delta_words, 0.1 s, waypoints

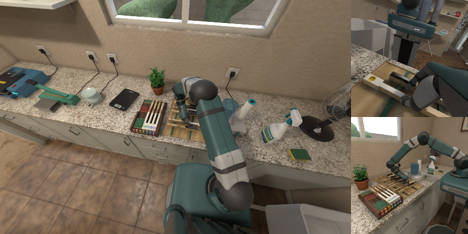R 93 705 440, 43 90 -10, -22 0 -98, 9, tips 14 30 124, 15 64 126, 7 43 74. Base. Head 10 56. Camera 757, 0 83 56, 100 0 0

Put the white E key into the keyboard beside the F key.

R right 1 down 14 tipaway 0 close 1t500500500i501500500m500500500 B500500500
